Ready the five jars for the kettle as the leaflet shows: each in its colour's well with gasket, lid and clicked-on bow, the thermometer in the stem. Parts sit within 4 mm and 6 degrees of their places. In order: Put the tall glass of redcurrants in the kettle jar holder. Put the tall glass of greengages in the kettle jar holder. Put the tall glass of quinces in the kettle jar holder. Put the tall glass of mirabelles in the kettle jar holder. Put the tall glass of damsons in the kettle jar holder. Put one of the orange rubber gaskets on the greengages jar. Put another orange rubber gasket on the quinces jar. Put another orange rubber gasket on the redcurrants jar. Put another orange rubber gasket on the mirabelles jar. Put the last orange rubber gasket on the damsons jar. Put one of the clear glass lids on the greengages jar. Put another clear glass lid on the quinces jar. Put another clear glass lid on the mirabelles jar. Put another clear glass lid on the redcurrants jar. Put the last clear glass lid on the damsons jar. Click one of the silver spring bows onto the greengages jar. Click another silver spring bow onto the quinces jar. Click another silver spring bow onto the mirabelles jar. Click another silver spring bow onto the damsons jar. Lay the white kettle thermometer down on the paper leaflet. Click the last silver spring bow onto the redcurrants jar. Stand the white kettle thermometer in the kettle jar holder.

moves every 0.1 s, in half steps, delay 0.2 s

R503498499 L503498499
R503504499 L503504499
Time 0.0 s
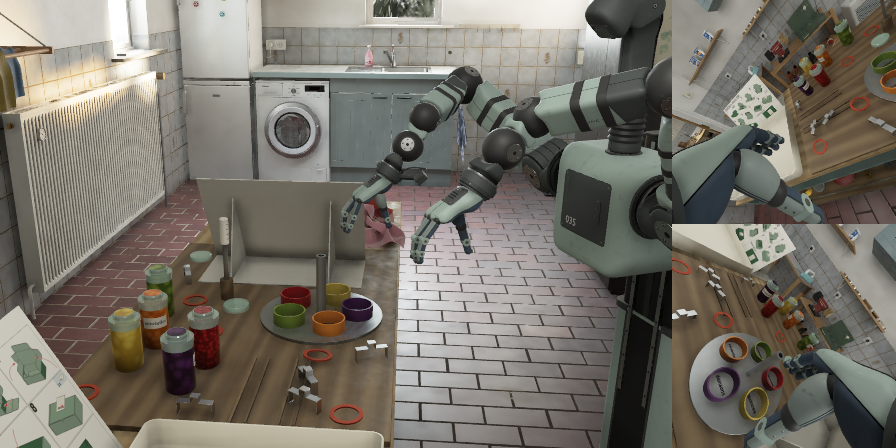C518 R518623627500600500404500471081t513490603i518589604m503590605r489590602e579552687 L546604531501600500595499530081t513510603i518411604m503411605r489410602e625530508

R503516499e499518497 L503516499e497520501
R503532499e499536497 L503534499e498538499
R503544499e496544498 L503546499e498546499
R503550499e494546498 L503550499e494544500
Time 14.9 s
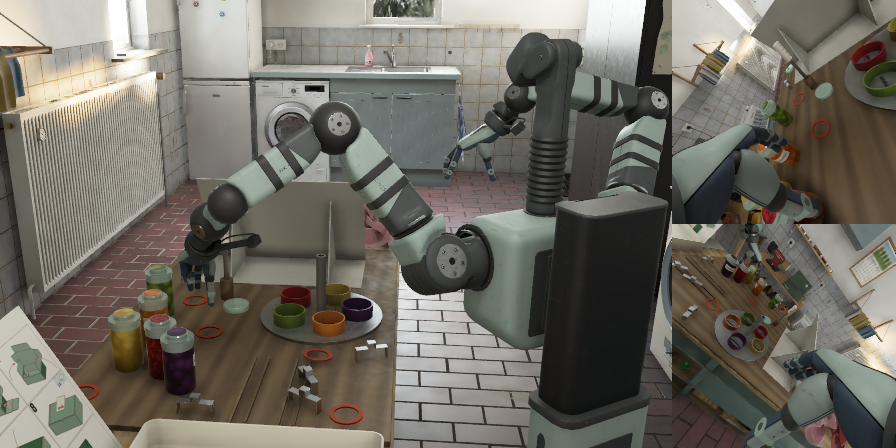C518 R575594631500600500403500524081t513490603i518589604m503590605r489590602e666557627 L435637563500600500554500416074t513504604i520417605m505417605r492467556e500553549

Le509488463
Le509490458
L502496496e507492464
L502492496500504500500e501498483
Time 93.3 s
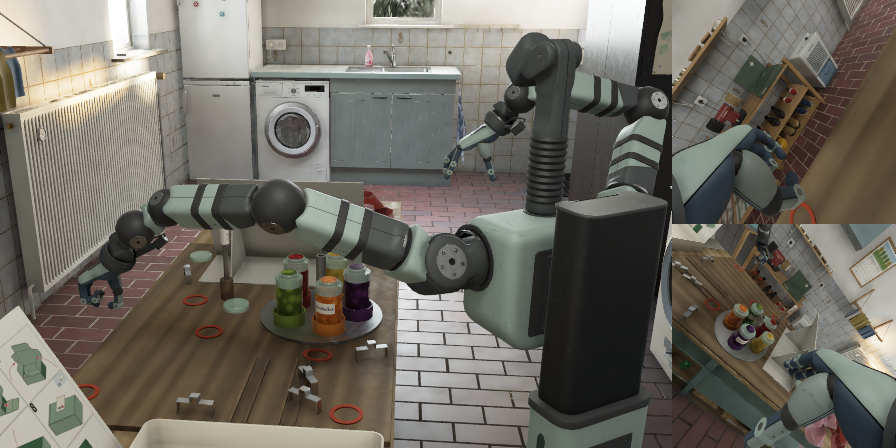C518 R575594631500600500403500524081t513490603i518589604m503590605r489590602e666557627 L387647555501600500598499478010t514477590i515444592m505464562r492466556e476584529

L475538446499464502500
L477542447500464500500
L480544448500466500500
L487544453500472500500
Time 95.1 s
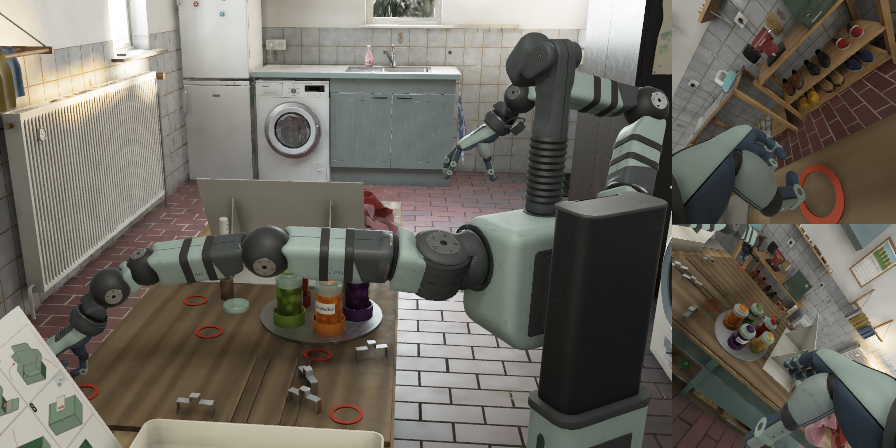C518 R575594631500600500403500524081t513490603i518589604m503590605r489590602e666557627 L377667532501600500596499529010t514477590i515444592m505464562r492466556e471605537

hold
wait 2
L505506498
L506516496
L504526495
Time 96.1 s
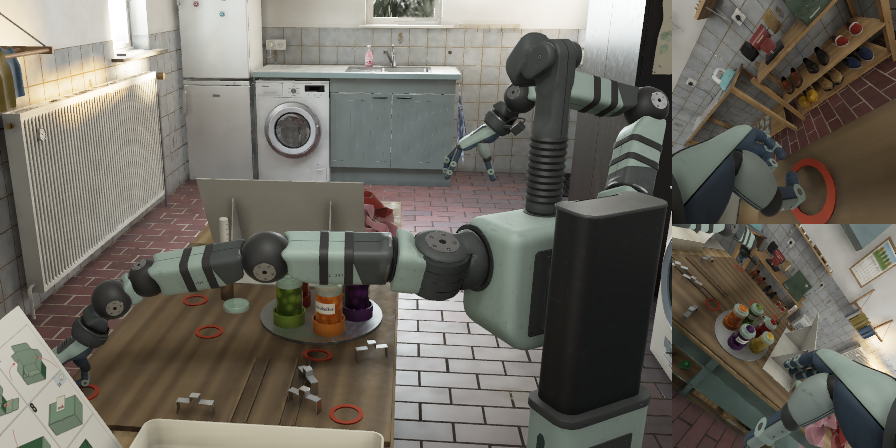C518 R575594631500600500403500524081t513490603i518589604m503590605r489590602e666557627 L377674531500600499595500530010t514477590i515444592m505464562r492466556e471608537

L504506500
L504502500
hold
hold
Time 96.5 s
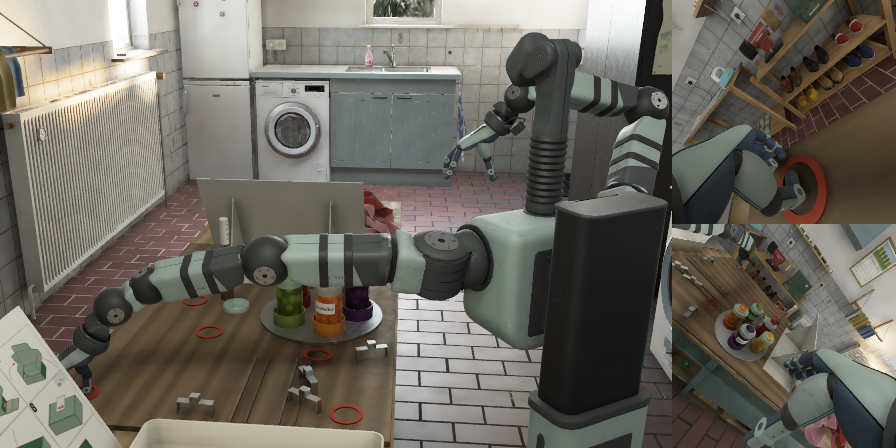C518 R575594631500600500403500524081t513490603i518589604m503590605r489590602e666557627 L377676531500600499595500530011t514477590i515444592m505464562r492466556e471610537

Lt500497500i500503500
Lt500495500i500505500
hold
Li500505500
Li500505500
L503498499t500499500
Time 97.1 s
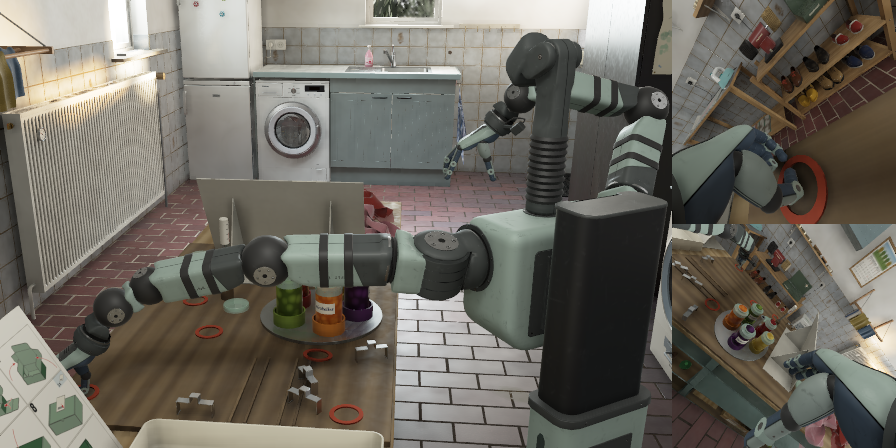C518 R575594631500600500403500524081t513490603i518589604m503590605r489590602e666557627 L377677531500600499595500530004t514473590i515449591m505464562r492466556e471610537

Lt500498500i500505500
Lt500497500i500504500
Lt500496500i500504500
Lt501500500i500500501
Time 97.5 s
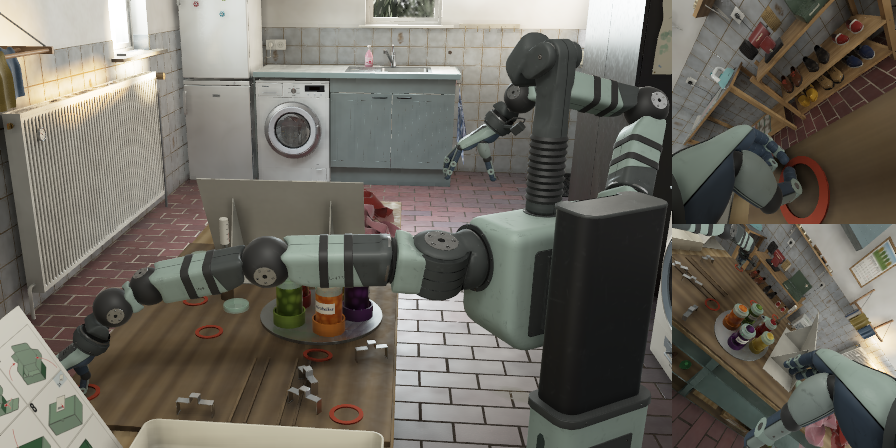C518 R575594631500600500403500524081t513490603i518589604m503590605r489590602e666557627 L377677531500600499595500530000t514471591i516454591m505464562r492466556e471610538

Lt501498498i501502498m500500499r500500499
Lt501497497i501504497m500500497r500500497
hold
Lt500496499i500504499m500500497
Lt500495499m500500497r500500498
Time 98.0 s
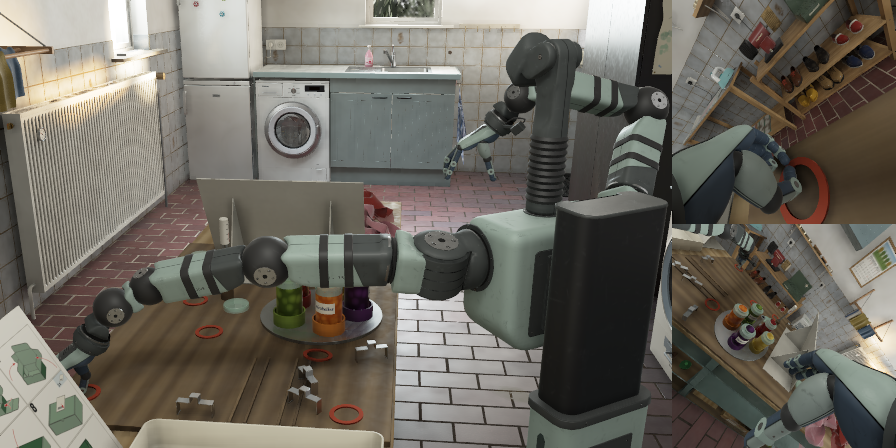C518 R575594631500600500403500524081t513490603i518589604m503590605r489590602e666557627 L377677531500600499595500530000t515471590i516455591m505464561r492466554e471610538

Lt501494498i501505498r500500498
Lt501493497m500500497r500500498
L504498500
L504494500i501506497m500500497r500500498
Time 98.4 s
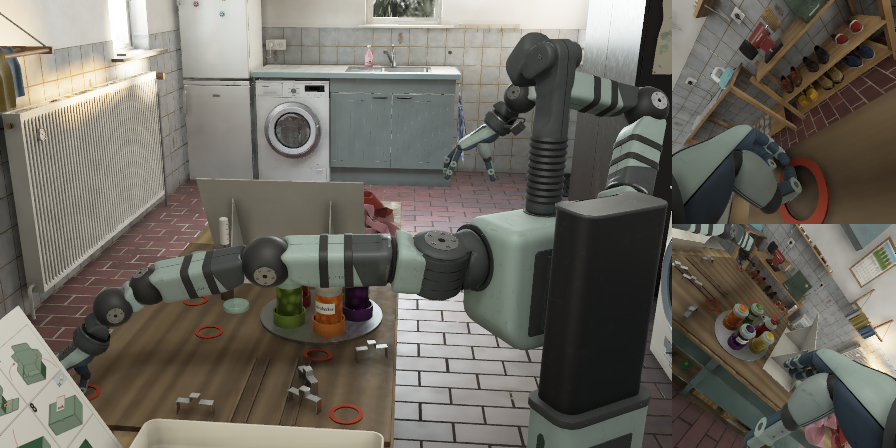C518 R575594631500600500403500524081t513490603i518589604m503590605r489590602e666557627 L377676531500600499595500530000t515471591i516455592m506463557r492466551e471610538

L503488499
L503480499
L504476500m500499498r500499498
L504476500
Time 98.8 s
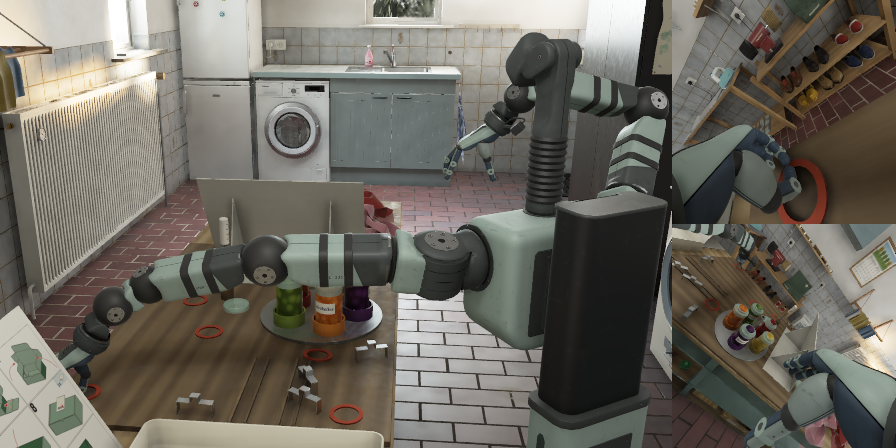C518 R575595631500600500403500524081t513490603i518589604m503590605r489590602e666557627 L377675531501600499595500530000t514470591i516455592m506463554r492466549e471609537

L505480498
L503482499
L503488499r500499499
hold
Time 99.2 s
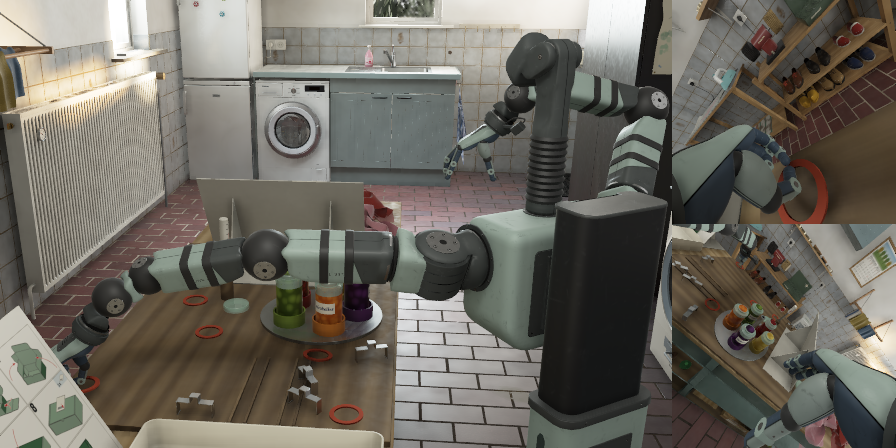C518 R575594631500600500403500524081t513490603i518589604m503590605r489590602e666557627 L377671531500600499595500530000t514470591i516455592m506462553r492465548e471606537

hold
hold
L510490502499498502500
L518482510
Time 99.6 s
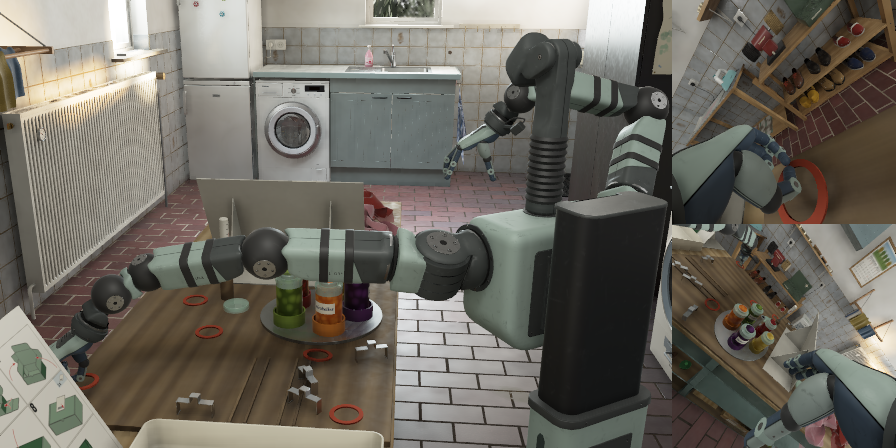C518 R575594631500600500403500524081t513490603i518589604m503590605r489590602e666557627 L377670531500600499595500530000t514470591i516455592m506462553r492464547e471606537

L531476519501496503500
L546470530501494503500
L561464541499494502500
L569462548498494504500e517452459
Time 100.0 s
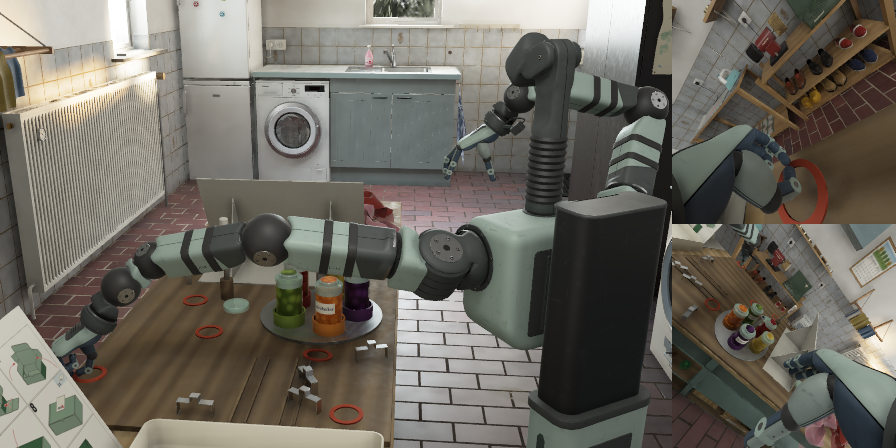C518 R575594631500600500403500524081t513490603i518589604m503590605r489590602e666557627 L383666536499600499594501533000t514470591i516455592m506462553r492464547e472595532

L575460555500494504500e518456466
L577462558501494503500e518458484
L579462559499494502500
L581464560499494502500
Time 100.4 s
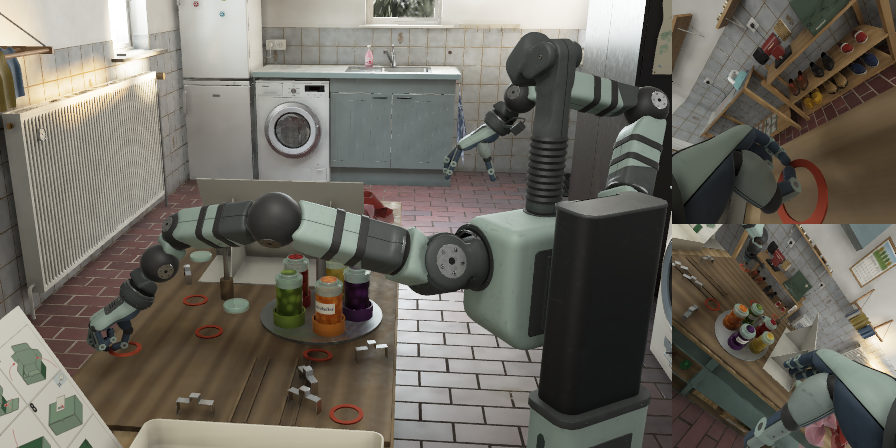C518 R575594631501600500403500524081t513490603i518589604m503590605r489590602e666557627 L398658548496600499593505537000t514470591i516455592m506462553r492464547e477584525

L580464562501494503500
L580464562501494503500e521450539
L580464562499494502500e530436558
L581466560500494500500e538436566
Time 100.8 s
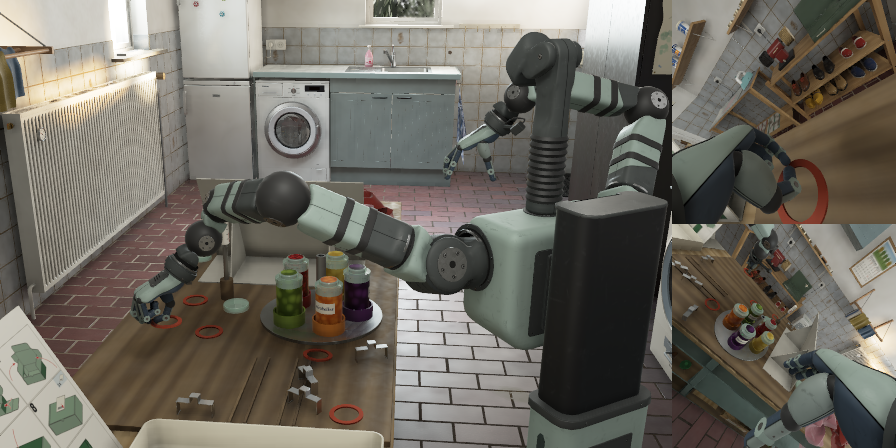C518 R575595631501600500403500524081t513490603i518589604m503590605r489590602e666557627 L415650561493600499591507541000t514470591i516455592m506462553r492464547e481575529

L581468560500494500500e546438571
L581468560499494502500e552444574
L580468562499494502500e557448576
L581470560499494502500e558460570
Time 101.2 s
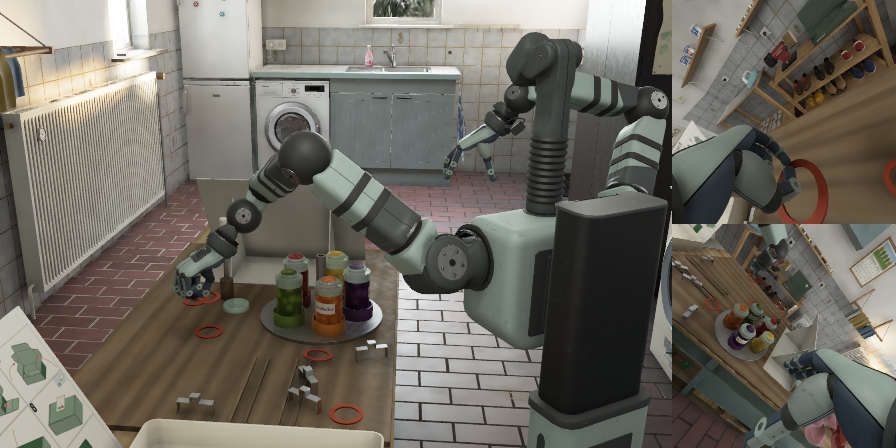C518 R575595631501600500403500524081t513490603i518589604m503590605r489590602e666557627 L432643575491600498589509545000t514470591i516455592m506462553r492464547e490561544

L583472561501494503500e563466567
L582474563501494503500e564472566
L580476562499494502500e564480566
L579484559499494502500e566486565
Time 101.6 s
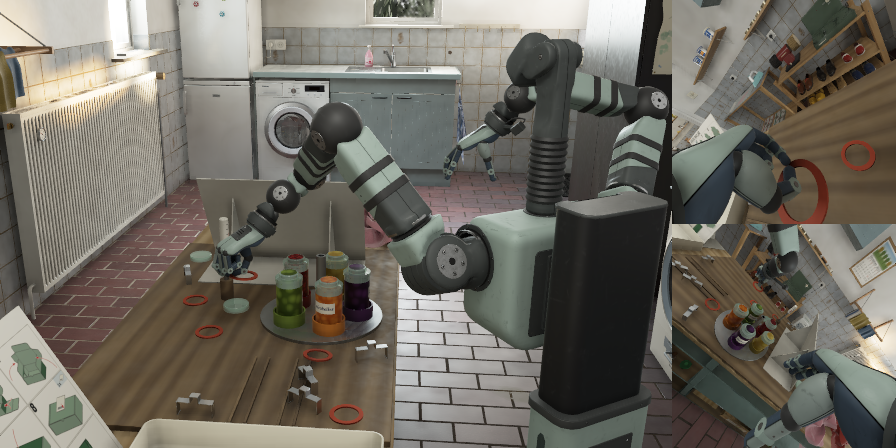C518 R575594631500600500403500524081t513490603i518589604m503590605r489590602e666556627 L450637589488599497586512549000t514470591i516455592m506462553r492464547e504553558

L571494553499496502500e555496555
L559502544499496502500
L539512527
L522518516500498500500
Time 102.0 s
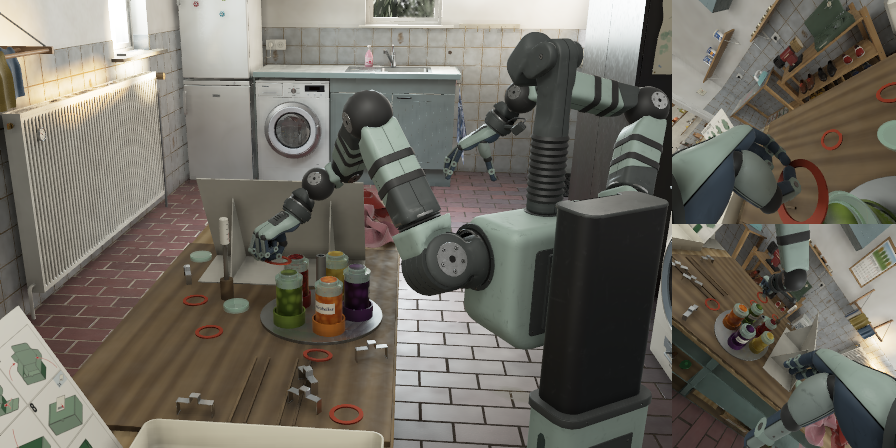C518 R575595631500600500403500524081t513490603i518589604m503590605r489590602e666557627 L465636601486599496584514552000t514470591i516455592m506462553r492464547e516551570

L508518506
L502512501
hold
hold
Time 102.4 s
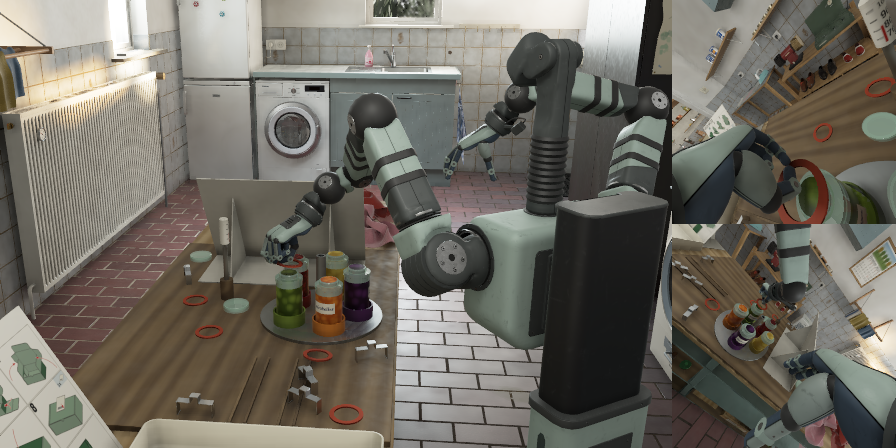C518 R575595631500600500403500524081t513490603i518589604m503590605r489590602e666557627 L468639603486599495584514553000t514470591i516455592m506462553r492464547e517553574

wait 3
L499500497
L497500497
hold
hold
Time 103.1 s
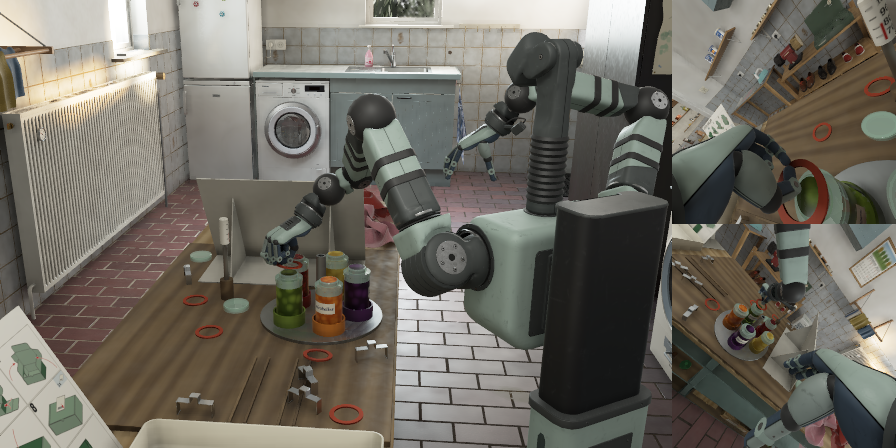C518 R575594631500600500403500524081t513490603i518589604m503590605r489590602e666557627 L467639603486599495584514553000t514470591i516455592m506462553r492464547e517553574

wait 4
L503506497502500501500
L505512498503500503500
L503514499505500504500
L503516499506500502500
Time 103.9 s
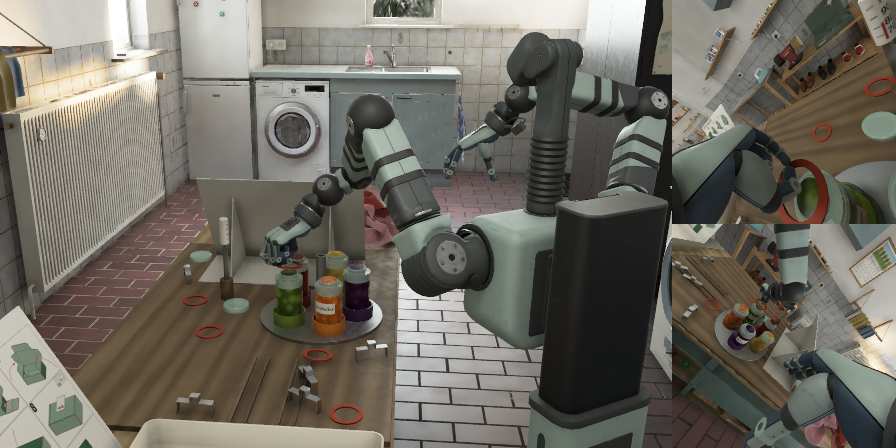C518 R575594631500600500403500524081t513490603i518589604m503590605r489590602e666557627 L468640603485599496584514553000t514470591i516455592m506462553r492464547e516554574

L503514497
L502510496
L499506497
L497502497
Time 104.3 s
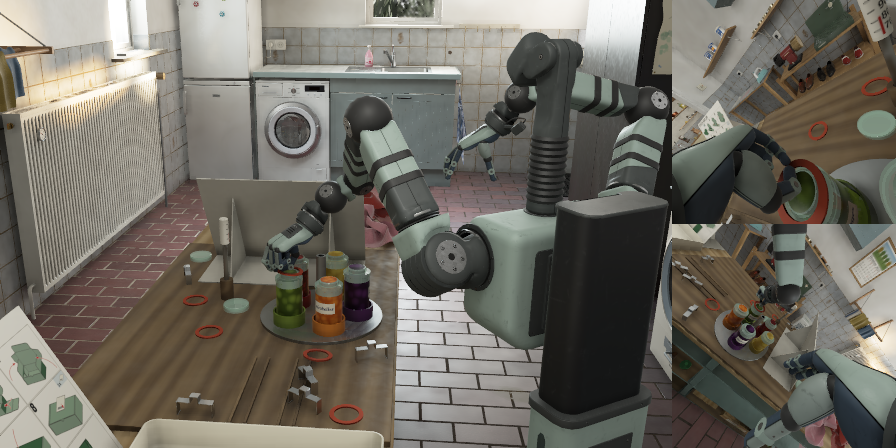C518 R575594631500600500403500524081t513490603i518589604m503590605r489590602e666557627 L468644603484599499583514553000t514470591i516455592m506462553r492464547e515555575

hold
hold
hold
Lt501497498i500503498
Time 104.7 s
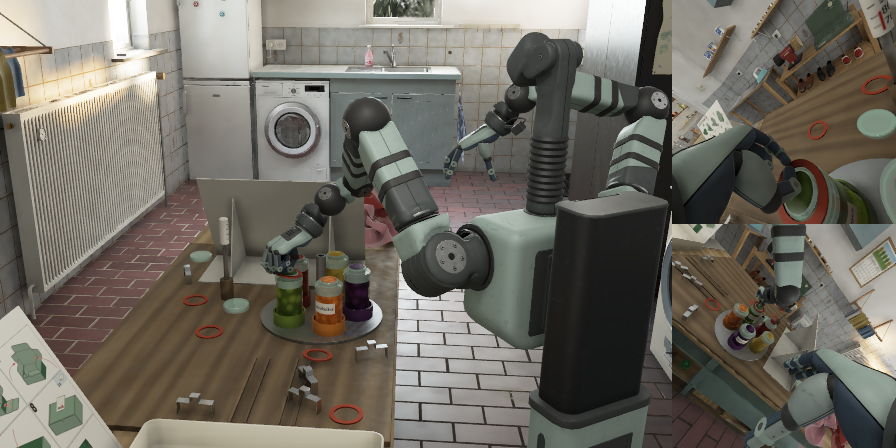C518 R575594631500600500403500524081t513490603i518589604m503590605r489590602e666557627 L468644603484599499583514553000t514470591i516455592m506462553r492464547e515555575

Lt501500500i500501500
Lt500501500i500499500
Lt500501500
Lt500502500i500498500
Lt500504500i500494500m500501504r500501503
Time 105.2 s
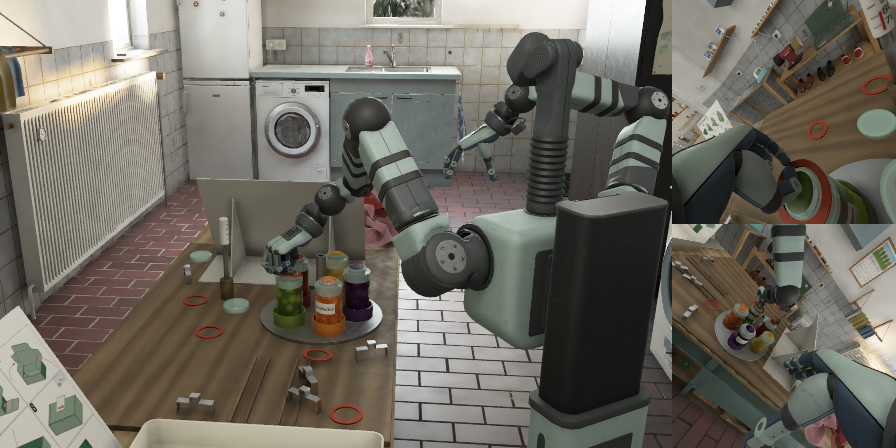C518 R575594631500600500403500524081t513490603i518589604m503590605r489590602e666557627 L468644603484599499583514553000t515471591i516455592m506462553r492464547e515555575

Lt500507501i499491500m500500505r500502505
Lt499506500i498491500m500500506r500502507
Lt500505500m500500505
Lt499504500m500500504r500500504
